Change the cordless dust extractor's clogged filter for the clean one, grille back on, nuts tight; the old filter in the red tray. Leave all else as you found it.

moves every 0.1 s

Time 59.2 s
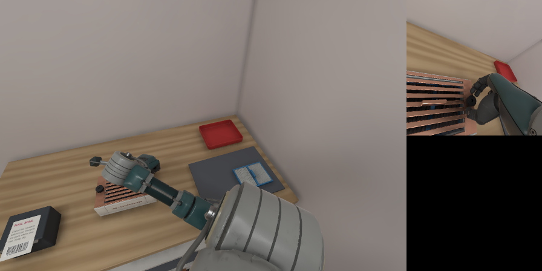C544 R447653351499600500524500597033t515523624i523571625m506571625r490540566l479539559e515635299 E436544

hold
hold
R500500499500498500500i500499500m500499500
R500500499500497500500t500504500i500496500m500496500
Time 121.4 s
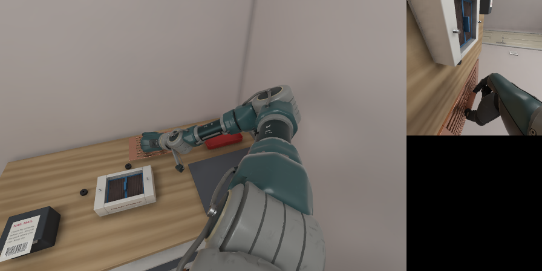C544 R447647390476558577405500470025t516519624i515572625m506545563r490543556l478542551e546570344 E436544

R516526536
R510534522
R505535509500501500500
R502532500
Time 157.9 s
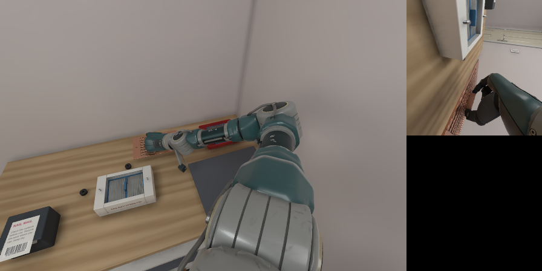C544 R447649389476557579404499472025t515519625i516572626m507545563r490542556l478542551e550577341 E436544

R479492450
R478497449
R477499448
R478499449
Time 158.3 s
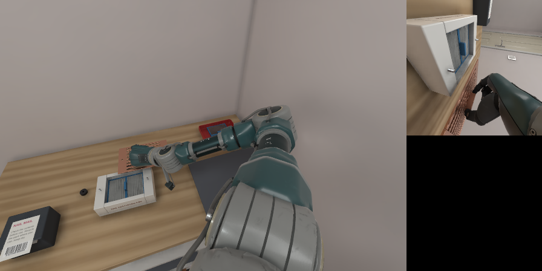C544 R439647372476556579404499472025t516519625i516572626m507545563r490542556l478542551e547583340 E436544

R479500450501499501500
R480500452
R482499457e485527492
R484500463e486523493
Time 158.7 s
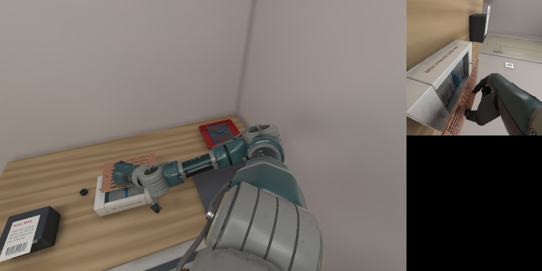C544 R430647350475555579404499471025t516519625i516572626m507545563r490542556l478542551e542595337 E436544

R488504472e489520492
R492508480e493516492
R497506490
R500502496
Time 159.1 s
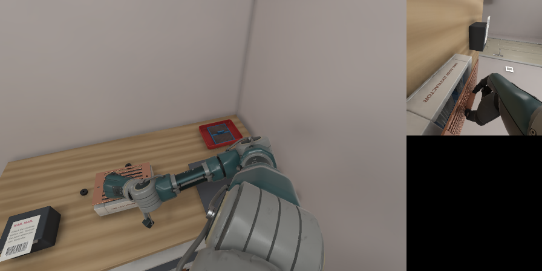C544 R426649342475555579404498471025t516519625i516572626m507545563r490542556l478542551e538603334 E436544

hold
hold
hold
hold
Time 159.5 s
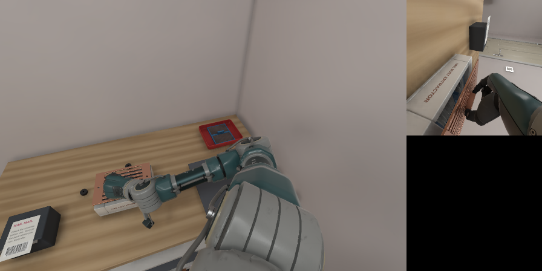C544 R427649342475555579404498471025t516519625i516572626m507545563r490542556l478542551e538602334 E436544

R500500499
hold
R500501498501500500500
R500501498
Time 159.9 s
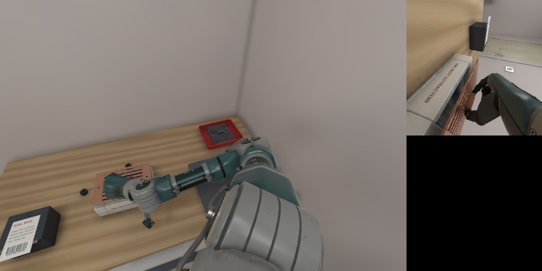C544 R426650342475555580404498471025t516519625i516572626m507545563r490542556l478542551e538603334 E436544

R501503499
R501504499
R501505499
R500505498
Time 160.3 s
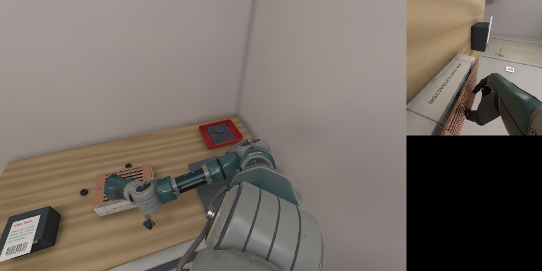C544 R427652342475555580404499471025t516519625i516572626m507545563r490542556l478542551e538604333 E436544

R500505498
R500505498
R500505499
R500505499
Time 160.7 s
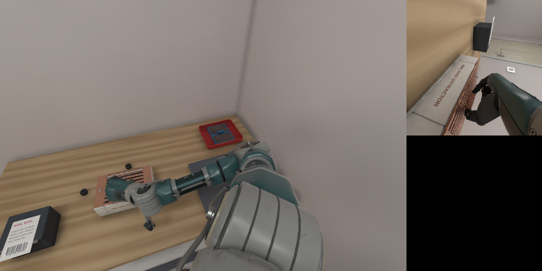C544 R426654342475555580404499471025t515519625i516572626m507545563r490542556l478542551e538605332 E436544

R501505499
R501498499
hold
hold
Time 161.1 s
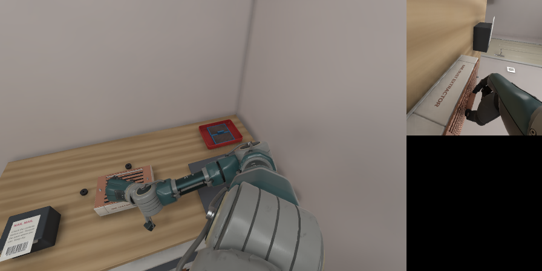C544 R426654342475555580404499471025t515519624i516572626m507545563r490542556l478542551e538605332 E436544

R500499499
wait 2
Rt501510498i501490498
Rt500502500i500498500
R500498499t500499500i500501500
Rt500499500i500502500
Rt500498500i500502500
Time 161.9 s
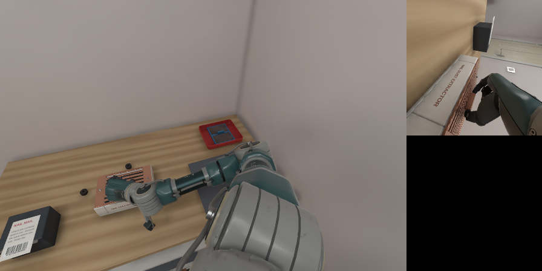C544 R426654342475555580404499471028t515516625i515574626m507545563r490542556l478542551e538605332 E436544

R501498499t500498500i500502500
R501497499t500493500i500508500m500499503r500499502l500499502
R501494498t500491500i500511500m500499506r500499504l500499503
R500483498t500494500l501498506
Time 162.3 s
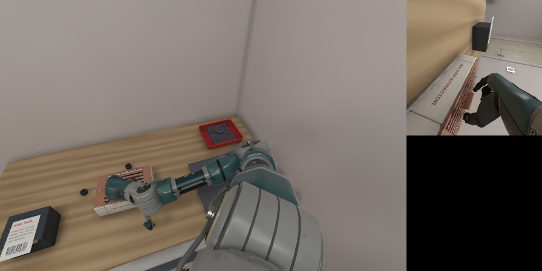C544 R426653342475555580404499471037t515511625i515581626m507544566r490541558l478541552e538605333 E436544

R500473499m500500506r500499506l500499504
R500478499i500501500m500500506
Rr500499504l500500502
hold
R500499499r500500502
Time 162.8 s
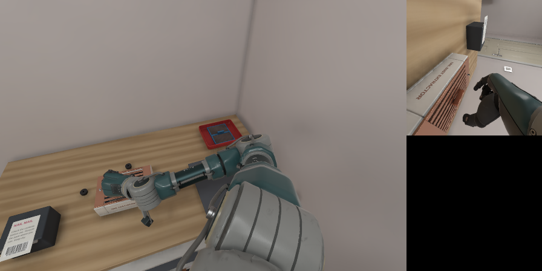C544 R426646342475555580404499471042t515508625i515586626m507544574r490540565l478540558e538601335 E436544

Rl500500501
Rt500498500i501503500m499500505
Rt500492501i503510501m498504523
Rt500485500i506515500m498528544
Rt500483498i506515498m500552544l501499501
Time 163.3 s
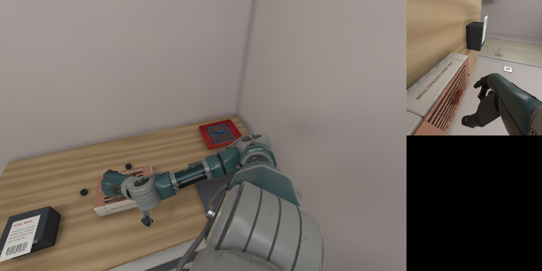C544 R426646342475555580404499471057t515500625i519596627m505548598r490540566l478540558e538601335 E436544

Rt500487498i503510498m502553528
Ri503505498m501539508
Ri502504499
Rt500499500m500508500
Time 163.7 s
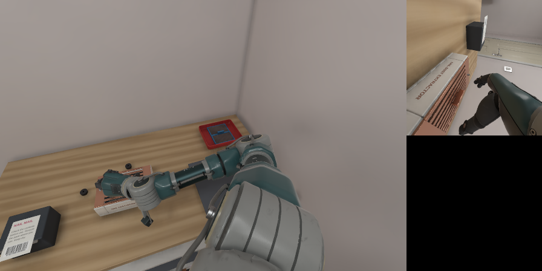C544 R426646342475555580404499471096t515488623i523606624m506604625r490540566l479539559e538601335 E436544

hold
R499499499499502501500t500509502i500493502m500497500
R489495500494507502500t500515502i500488502m500490500
R476492500488513504500t500512501i500486501m500489500
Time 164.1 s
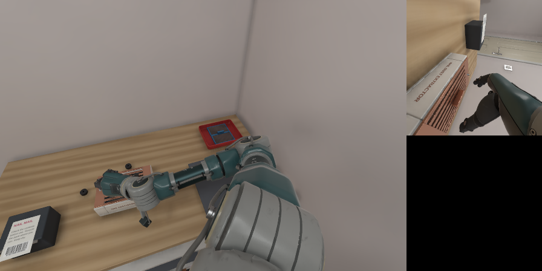C544 R426646342476556580404498473096t515492624i524603625m506604626r490540566l479539559e536603334 E436544

R465493501483517505500t500511500i500489500m500489500
R460496500480519505500t500510500i500491500m500489500
R459496501480519505500t500512500i500490500m500488500
R459496501480520505500t500511500i500490500m500488500e448518484
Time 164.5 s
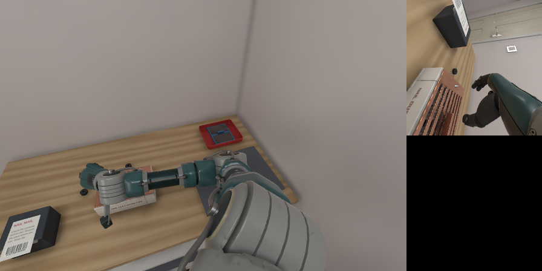C544 R410644343492575565401487502063t515509625i524586626m506588626r490540566l479539559e519614329 E436544

R460498501480520506500t500503500i500491500m500490500e448513483
R459499502480520506500t500502500i500496500m500495500
R460503502481520505500t500502500i500498500m500497500
R462507502481519505500
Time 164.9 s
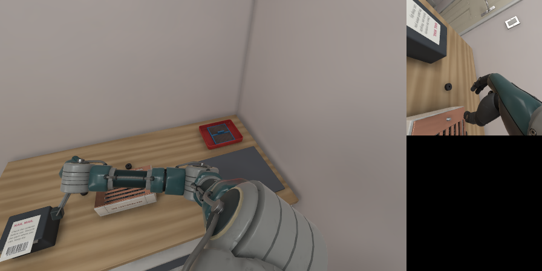C544 R396645344501589545406485530050t515514625i524578626m506579626r490540566l479539559e497618321 E436544

R467516502481519506500i500498499m500497499
R474523502481520506500t500507499i500495499m500495499r500500498l500500499
R485529501482519505500t500501500i500500499m500499500r499500500l500500501
R493530501484516505500i500502500m500501500r500500501
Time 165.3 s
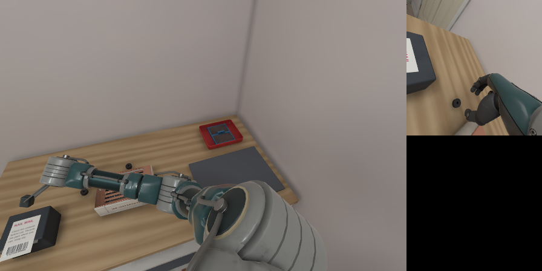C544 R383654344503599515421493561041t515519624i523575625m506575625r490540565l479539559e483619313 E436544

R500527501487513504500r500500501l500500501
R501520501490510503500
R501511500495506502500
hold
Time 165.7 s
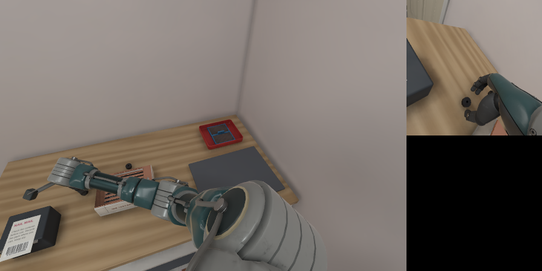C544 R382663344500600500431500573045t515517625i524577625m506577625r490540566l479539560e481620309 E436544

hold
hold
hold
R501507500t500504499i500498500m500498500
R501514500t500506499i500496500m500496500
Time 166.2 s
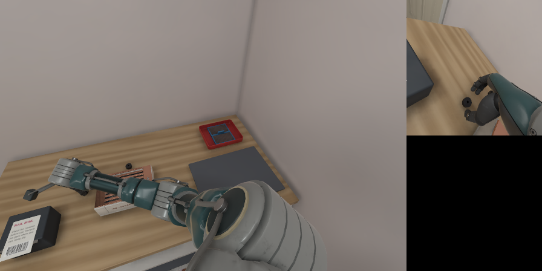C544 R382664344500600500431500573045t515517625i523577625m506577625r490540566l479539560e481621309 E436544

R501516499t500506500i500496500m500496500
R500511499i500495500m500496500
R500506499t500503500i500496500m500496500
Rt500504500i500496500m500496500
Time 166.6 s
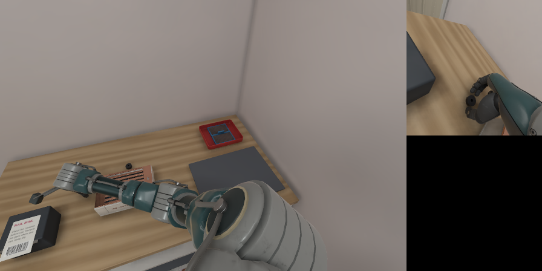C544 R382669344500600500431500573033t515523624i523572625m506571625r490540566l479539560e481621308 E436544

Rt500504500i500496500m500496500
Ri500496500m500496500
Rt500504500i500496500m500496500
Rt500504500i500496500m500496500
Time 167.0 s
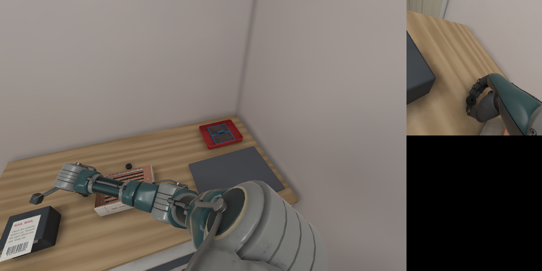C544 R382670344500600500431500573024t515527624i523567625m506566625r490540566l479539560e481621308 E436544

Rt500504500i500496500m500496500
Rt500499500i500501500m500496500
R501498498i500501500m500495500
R501495498t500505498i500497499m500499499l500500499
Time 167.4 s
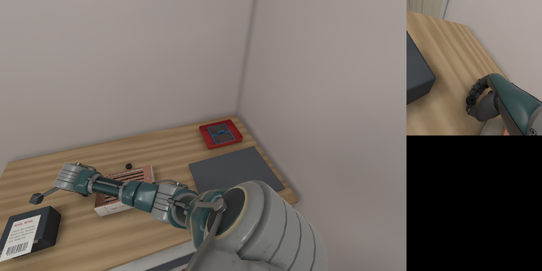C544 R382669344500600500431500573022t515527625i524566625m506563625r490540566l479539560e481621308 E436544

R500490499t501513497i499494499m500498499r500500497l500500497
R500485500l501500497
R500488499t500509498m500497499r500500497
R501494499t500509498i499494498m500496498r500500497l501501497
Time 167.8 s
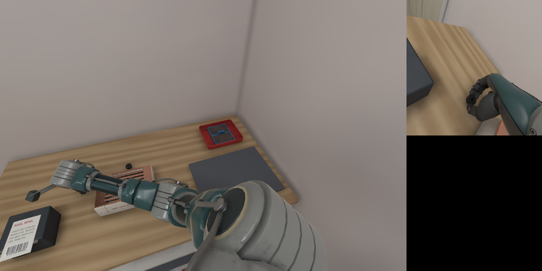C544 R382665344500600500431500573019t515531624i523566626m506564625r490540563l479539557e481621309 E436544

Rt501511497i499493498m500495497r500500497
Rr500500497
R500498499500498500500r500500497l500500498
R500492499500485500500t501512496l500500498
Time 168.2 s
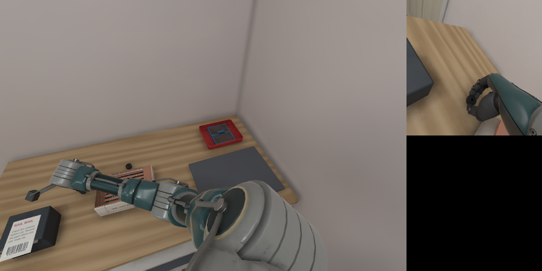C544 R382665344500600500431500572019t515530624i523565625m506563624r490540560l479540554e481621309 E436544

R501485499500471500500t501513496i499493498r500501497
R502481499500463500500t501514496i499492498m499495498l500501498e513486528
R501480499499461500500t502515496i499491498m499494498
R502480498499460500500m500493498r500501499
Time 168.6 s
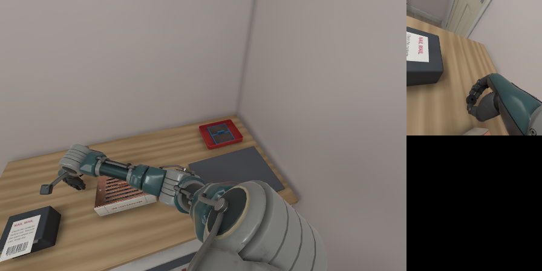C544 R382659344500600501409500541018t515531624i523565625m506563624r490541557l479541552e485616318 E436544

R504481497499460500500t502515495i499491497m500493498l500501499
R507482495499461500500r499501499
R508482495499461500500
R511484494499461500500
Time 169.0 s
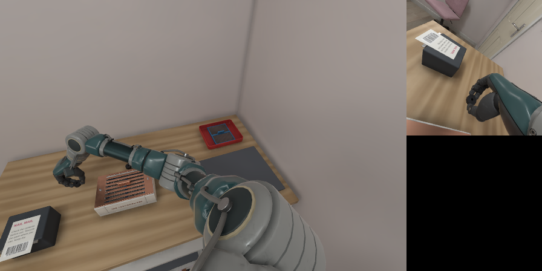C544 R385651343500600500402501480018t515531624i524565625m506563625r490542556l478542551e485609325 E436544

R513487493499461500500r500502499
R516491492499461500500
R517493492499461500500
R518495492500461500500
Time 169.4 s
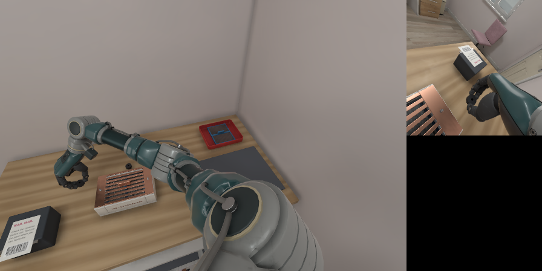C544 R390648341500600500426500432018t515531624i524565625m506563625r490543555l478542551e480602327 E436544

R518496492500461500500
R518498491500461500500
R518498491499461499500
R518498492500461499500
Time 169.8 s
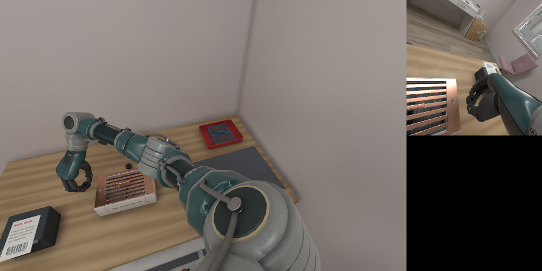C544 R396647338499600500466500406018t515531624i524565625m506563625r490543555l478542551e472596326 E436544

R518498492500461500500
R518499492500462500500
R516498492500465499500
R511498494500478499500
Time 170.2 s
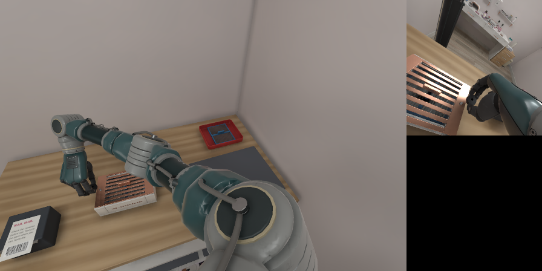C544 R404647336500600500525500403018t515531624i524565625m506563625r490543555l478542551e466592324 E436544

R505499497500491499500
hold
hold
hold
hold
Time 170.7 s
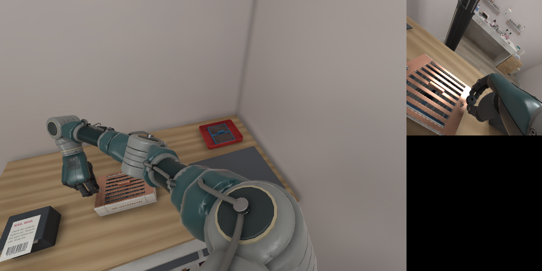C544 R405647335500600500532499405018t515531624i524565625m506563625r490543555l478542551e465591324 E436544

hold
R501499497
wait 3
R502500499
R502501501
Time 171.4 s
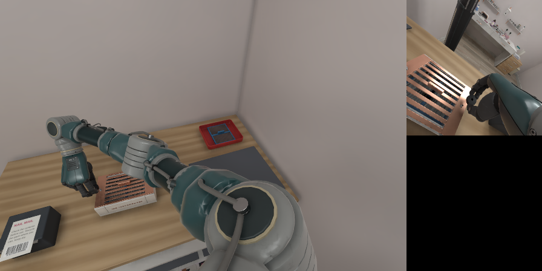C544 R405647335500600500532500405018t515531624i524565625m506563625r490543555l478542551e465591324 E436544

R502503502
R501503502
R502503503
R502502503
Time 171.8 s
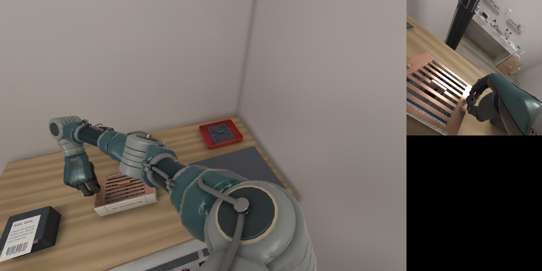C544 R405648337501600500532499405018t515531624i524565625m506563625r490543555l478542551e464590323 E436544

R502502503
R501503502
R501504500
R502505498
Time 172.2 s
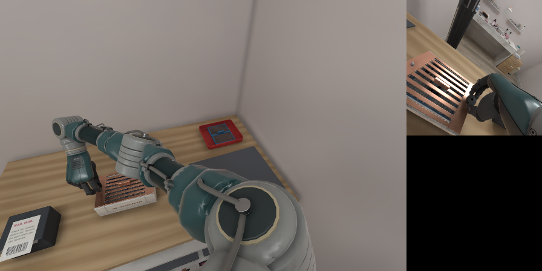C544 R405650338500600500532500405018t515531624i524565625m506563625r490543555l478542551e463589322 E436544

R502505498
R502506498
R501505498
R501505498
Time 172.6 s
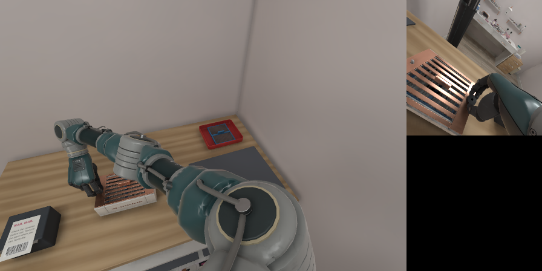C544 R405653338501600500532499405018t515531624i524565625m506563625r490543555l478542551e462589321 E436544

R501504498
R502504497
R502499498
hold
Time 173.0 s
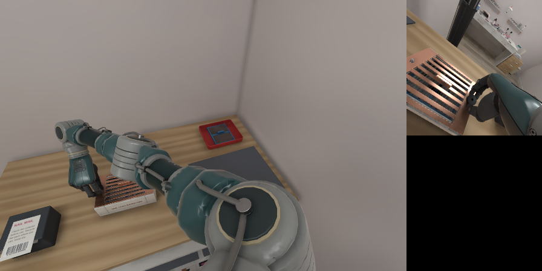C544 R405653339500600500532500405018t515531624i524564625m506562624r490543555l478542551e460589321 E436544

hold
hold
hold
hold
R501500498501523501500
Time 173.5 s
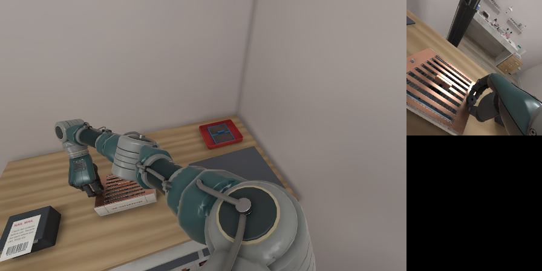C544 R405653339501600500532500405018t515531624i524564625m506562625r490543555l478542551e461589321 E436544

R501501498501545501500t501514497i499491498m500495498
R502501499501558501500
R502501499500559500500
R501501498500560500500
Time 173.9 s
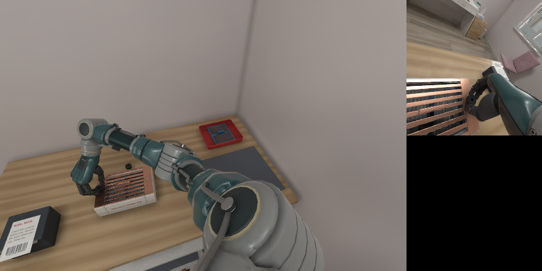C544 R405653339501600501464501407018t514530624i524564625m506562624r490543555l478542551e483604328 E436544

R501502499500560501500
R501502499501560501500t504514496i498493498m500496498
R501502499501559501500
R501502498501558501500
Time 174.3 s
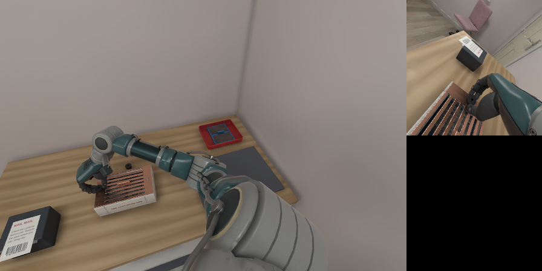C544 R405653339501600500404501473018t514530624i524564625m506562624r490543555l478542551e503615327 E436544

R501502498500558501500m500496499
R500502498500558501500
R500501498501559500500e491527466
R500501498501559500500
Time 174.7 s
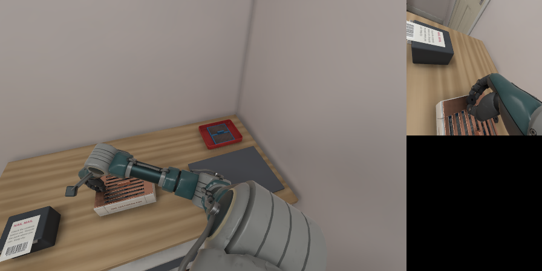C544 R406653339500600499413501550018t514530624i523564625m506562625r490543555l478542551e507623318 E436544

R500501498501560500500
R500501498501560500500
R500500497501560500500
R500500497502560500500
